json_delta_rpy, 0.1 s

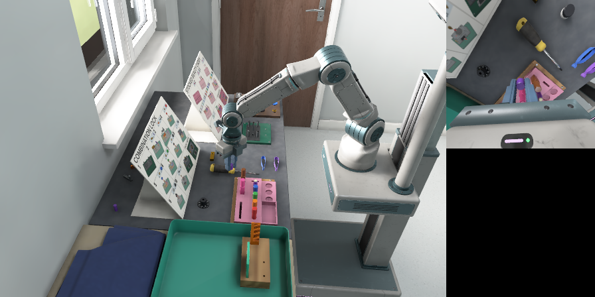R 560 153 118, 1 0 -100, -71 -71 -1, 17. Base. Camera 492 1189 1005, 7 -79 -61, -100 -9 0

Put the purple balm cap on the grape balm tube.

{"arm": {"position": {"x": -20.9, "y": 4.7, "z": 4.4}, "grip": 0.00}}
